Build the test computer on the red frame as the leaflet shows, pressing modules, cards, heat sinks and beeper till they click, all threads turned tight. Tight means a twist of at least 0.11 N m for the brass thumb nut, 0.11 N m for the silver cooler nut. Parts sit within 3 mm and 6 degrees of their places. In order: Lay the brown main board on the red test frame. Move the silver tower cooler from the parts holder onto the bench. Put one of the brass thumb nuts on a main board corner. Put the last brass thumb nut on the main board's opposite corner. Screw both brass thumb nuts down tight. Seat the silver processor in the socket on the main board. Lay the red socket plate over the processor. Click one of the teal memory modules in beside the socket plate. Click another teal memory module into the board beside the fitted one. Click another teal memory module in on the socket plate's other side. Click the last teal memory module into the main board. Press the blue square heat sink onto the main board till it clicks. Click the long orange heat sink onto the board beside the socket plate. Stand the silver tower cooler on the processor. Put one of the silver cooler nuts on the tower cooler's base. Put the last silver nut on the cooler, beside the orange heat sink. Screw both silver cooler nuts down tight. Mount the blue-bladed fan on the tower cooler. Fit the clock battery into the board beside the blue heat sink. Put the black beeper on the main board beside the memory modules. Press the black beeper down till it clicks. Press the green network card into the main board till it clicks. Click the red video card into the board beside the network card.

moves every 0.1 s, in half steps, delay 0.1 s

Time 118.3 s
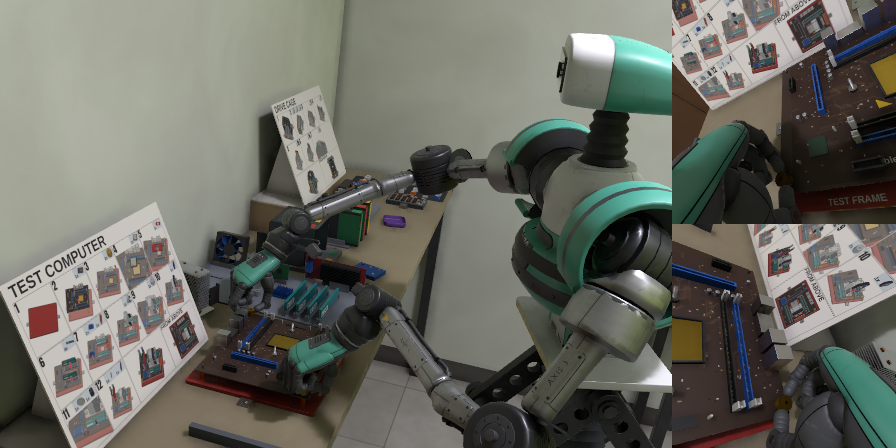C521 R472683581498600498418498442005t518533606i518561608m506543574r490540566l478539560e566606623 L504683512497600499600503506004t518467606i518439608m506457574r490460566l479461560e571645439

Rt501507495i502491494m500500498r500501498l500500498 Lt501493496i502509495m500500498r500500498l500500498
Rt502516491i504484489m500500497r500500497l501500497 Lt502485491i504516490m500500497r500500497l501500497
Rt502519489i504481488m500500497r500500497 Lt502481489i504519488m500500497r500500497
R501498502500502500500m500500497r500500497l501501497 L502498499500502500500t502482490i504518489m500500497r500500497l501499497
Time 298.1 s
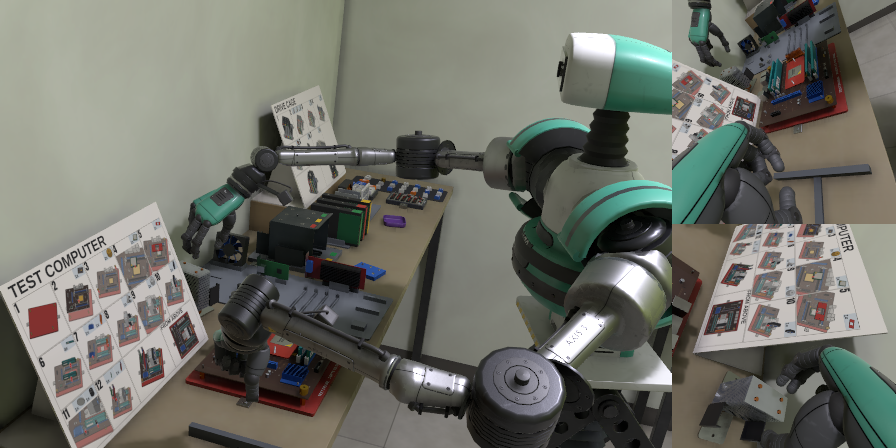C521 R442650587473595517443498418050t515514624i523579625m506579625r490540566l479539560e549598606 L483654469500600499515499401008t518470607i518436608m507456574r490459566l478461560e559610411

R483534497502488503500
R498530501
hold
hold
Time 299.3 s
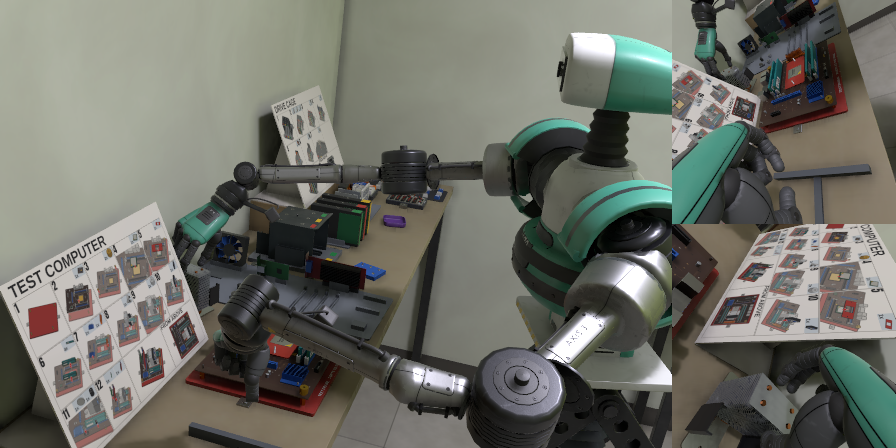C521 R439662587471594516448499414050t515514624i523579625m506579625r490540566l479539560e545602597 L483654469500600499515499401008t518470607i518436608m507456574r490459566l478461560e559610411

R502508499
hold
R501500502
R500500500
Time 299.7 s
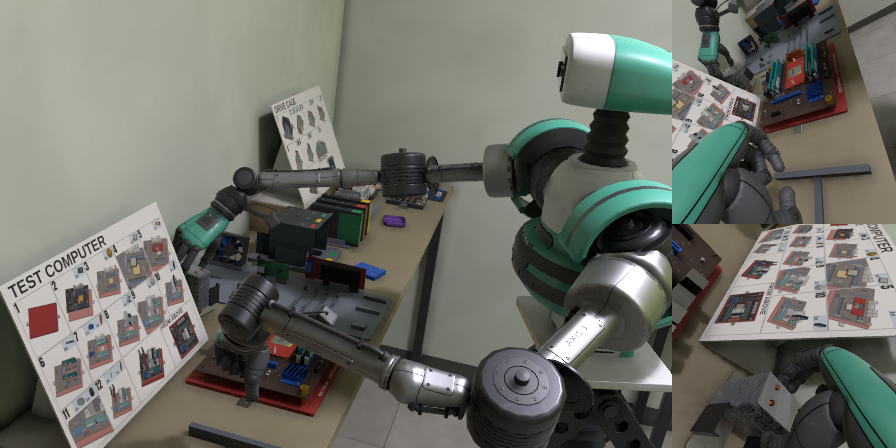C521 R440663587470594516448499414050t515514624i523579625m506579625r490540566l479539560e545603596 L483654469500600499515499401008t518470607i518436608m507456574r490459566l478461560e559610411

hold
hold
Rt500506500i500495500m500496500
hold
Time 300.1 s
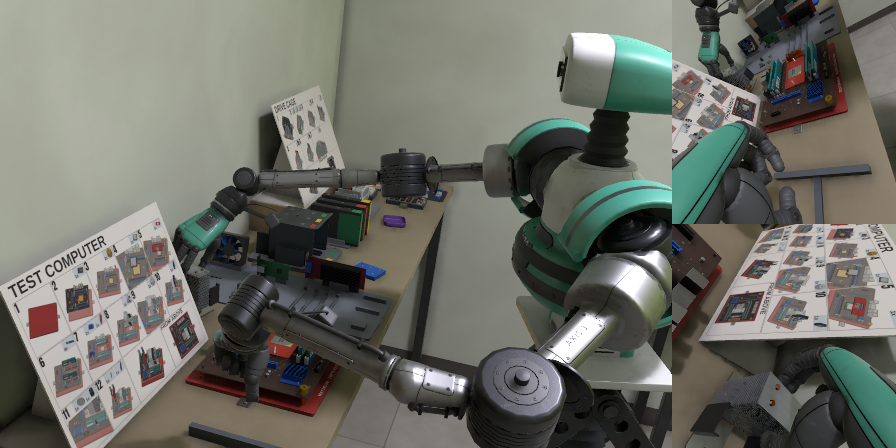C521 R439663587470594516448499414048t515515624i523578625m506578625r490540566l479539560e545603596 L483654469500600499515499401008t518470607i518436608m507456574r490459566l478461560e559610411

Ri500495500m500496500
Rt500504500i500495500m500496500
Ri500495500m500496500
Rt500503500i500495500m500496500
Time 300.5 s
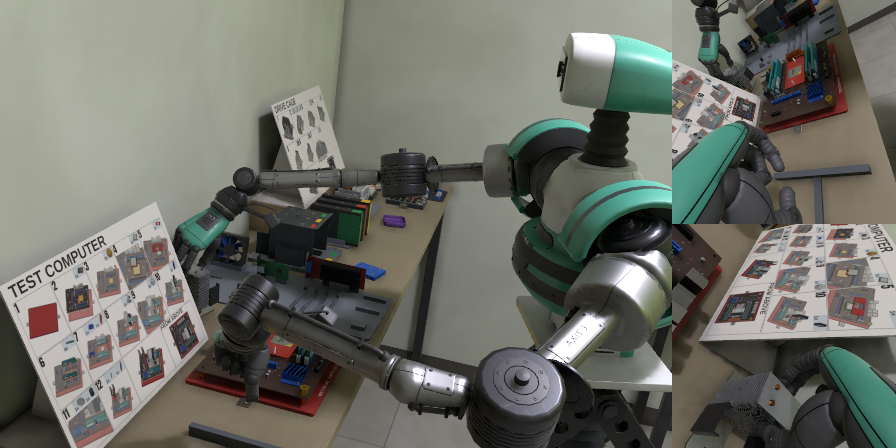C521 R439663587470594516448499414035t515521624i523571626m506572625r490540566l479539560e545603596 L483654469500600499515499401008t518470607i518436608m507456574r490459566l478461560e559610411

Rt500503500i500495500m500496500
Rt500499500i500500499m500496500
Rt500504500i500497500m500499500
Rt501515497i499492498m500495498r500500498l500500498
Rt502526493i499487497m500491496r500500497
Rt502528491i498485495m500488495r500500497l501500497
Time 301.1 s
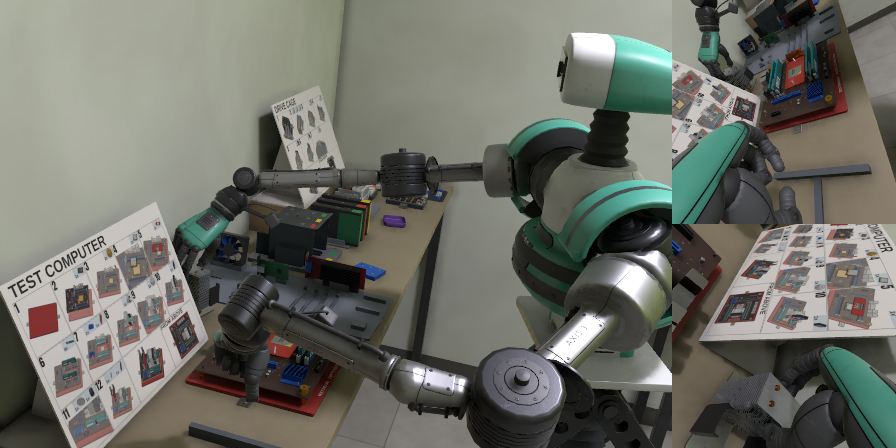C521 R439663587470594516448499414031t515523624i524569625m506570625r490540564l479539558e545603596 L483654469500600499515499401008t518470607i518436608m507456574r490459566l478461560e559610411

R500496500t502528491i498484495m500487495r500500497
R500490500r500500497l501501497
R500480500m499487496r500500497
R502470499t503528491r500500497l500500498
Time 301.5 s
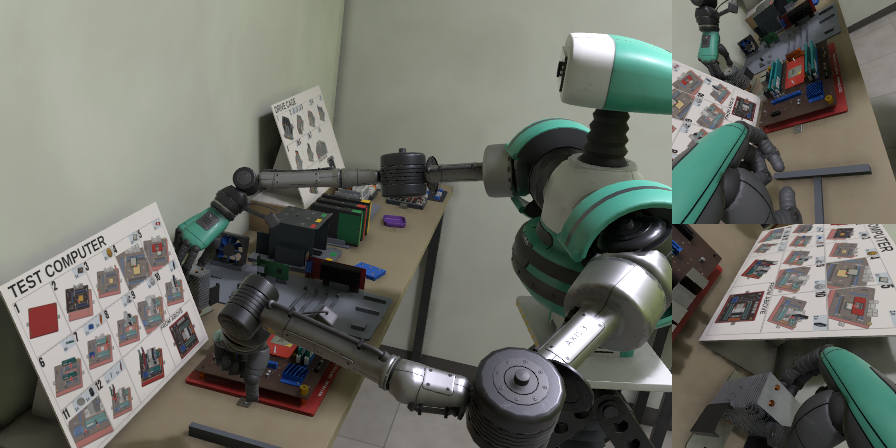C521 R439662587471594516448499415030t515524624i523569625m507569624r490540561l479540555e545602597 L483654469500600499515499401008t518470607i518436608m507456574r490459566l478461560e559610411

R502472499r500501497l500500498
R502480499
Ri499484496r500501498l500501498
hold
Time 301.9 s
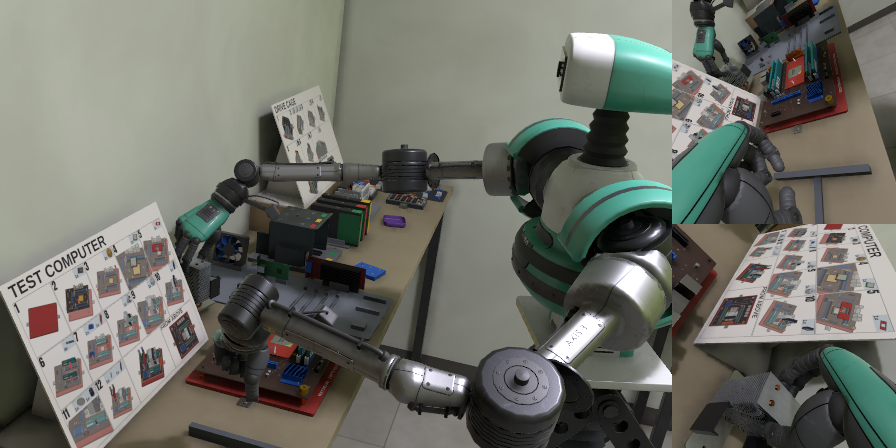C521 R439659587470594516448499414030t516524624i523569625m506569625r490541558l479540553e546601599 L483654469500600499515499401008t518470607i518436608m507456574r490459566l478461560e559610411

hold
Rt502528491r500501499l501498502
hold
hold
Rl501499501
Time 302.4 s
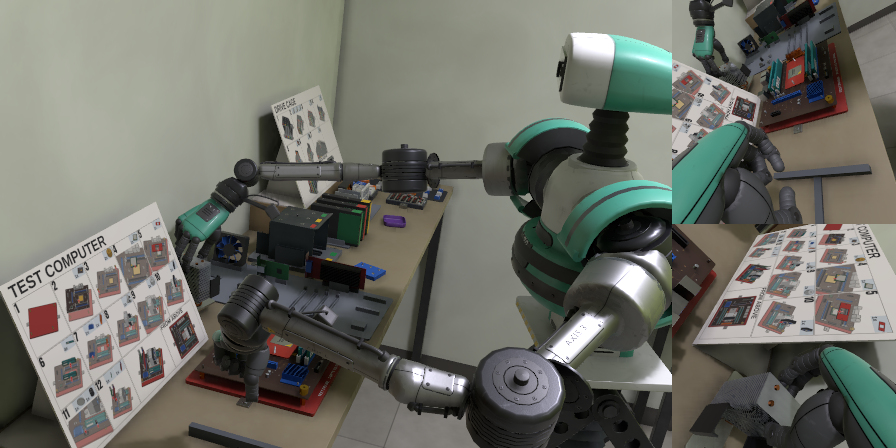C521 R439659587471594516448499414030t516524624i524568626m506569625r491542557l479538554e546601599 L483654469500600499515499401008t518470607i518436608m507456574r490459566l478461560e559610411

hold
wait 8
R500478500
R503458501
R512436499e511470538
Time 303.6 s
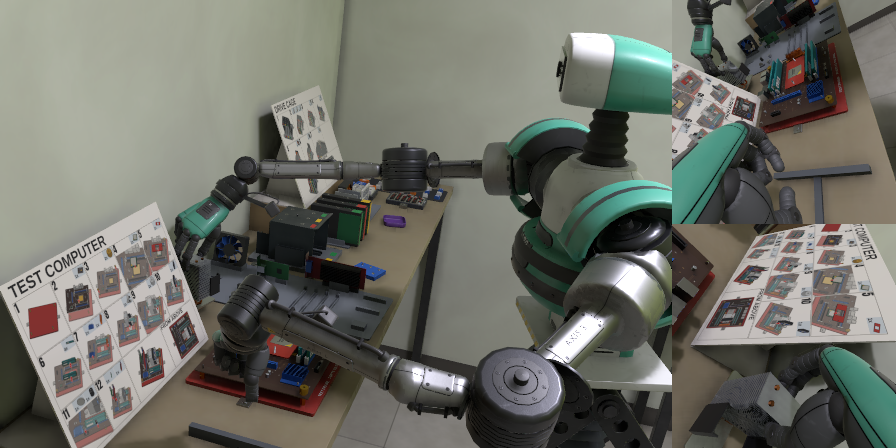C521 R439655586470594516448498414030t516524624i524569626m506569625r491542557l479538554e546600600 L483654469500600499515499401008t518470607i518436608m507456574r490459566l478461560e559610411

R525426498502498499500
R554440494500494500500
R583466490500490500500
R598484484499490498500
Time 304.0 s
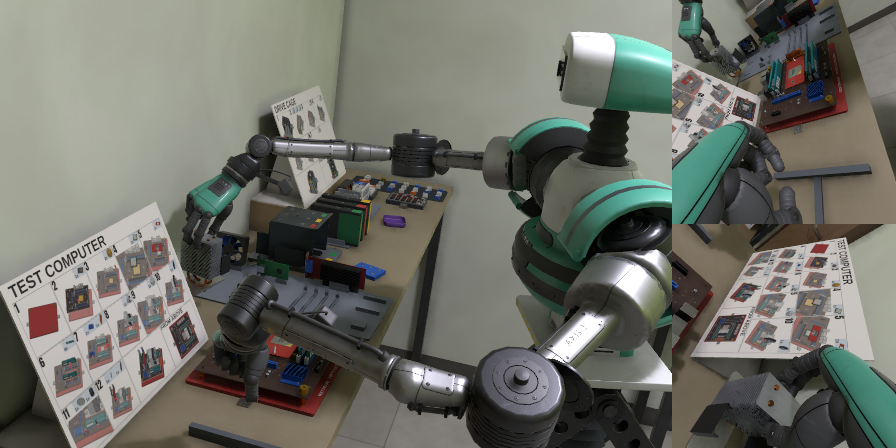C521 R452643585469594516453499412030t515524624i524568626m506569625r491542557l479538554e556595616 L483654469500600499515499401008t518470607i518436608m507456574r490459566l478461560e559610412

R602488476499488498500e572492574
R600492466499488498500e565488560
R595492455499488498500
R589492442499488498500
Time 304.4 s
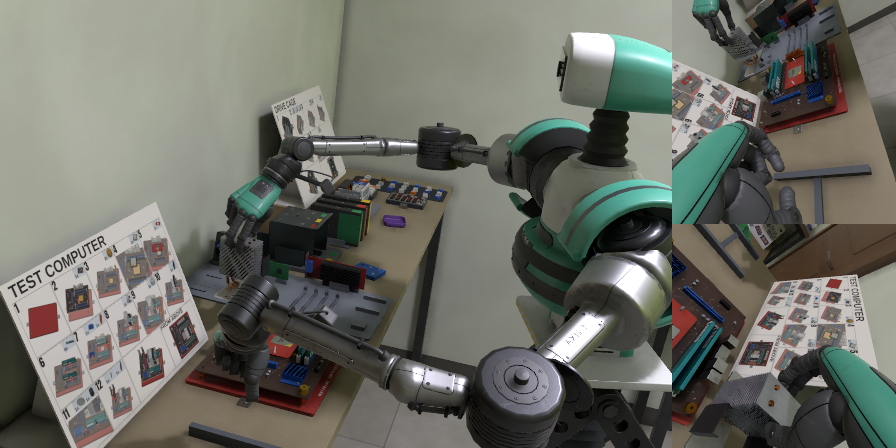C521 R471641578468594513459499409030t515524624i524568626m506569625r491542557l479538554e569594629 L483654469500600499515499401008t518470607i518436608m507456574r490459566l478461560e559610412

R580494433499488498500
R572494424499488498500
R564496420502488499500
R552510431502490499500
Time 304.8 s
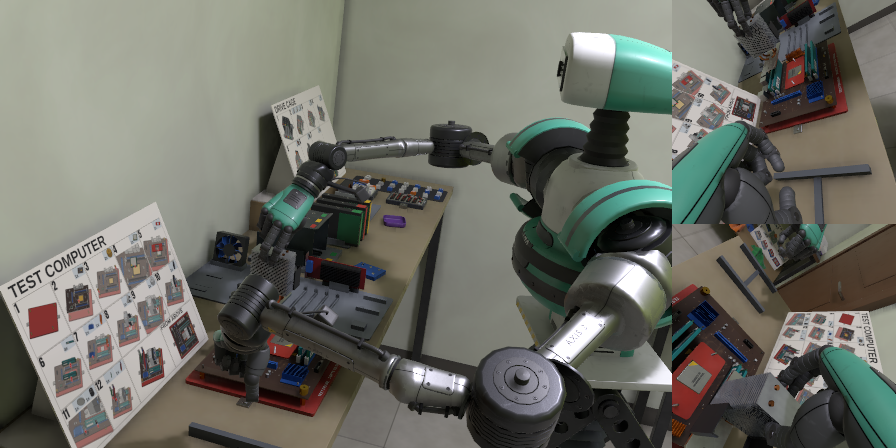C521 R486641562467594511467499406030t515524624i524568626m506569625r491542557l479538554e574593632 L483654469500600499515499401008t518470607i518436608m507456574r490459566l478461560e559610412

R539524444499492498500
R522534468e495506496
R509536489
R502520499
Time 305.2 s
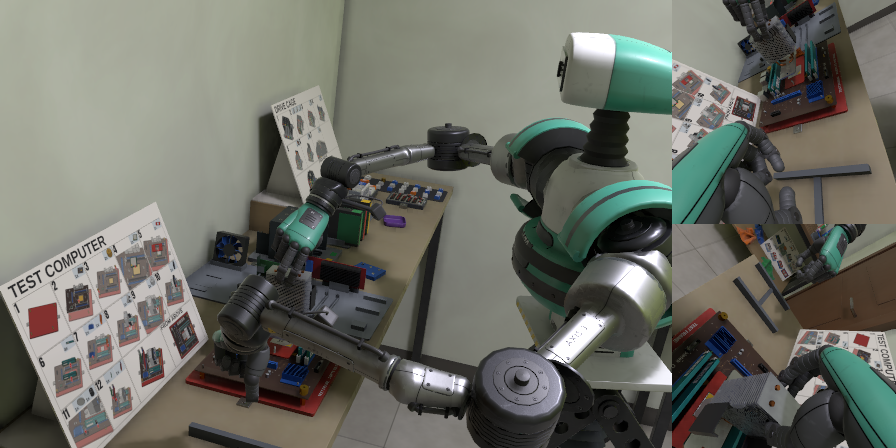C521 R492648555468594509470499405030t515524624i524568626m506569625r491542557l479538554e573595631 L483654469500600499515499401008t518470607i518436608m507456574r490459566l478461560e559610411

hold
R500496500
hold
hold
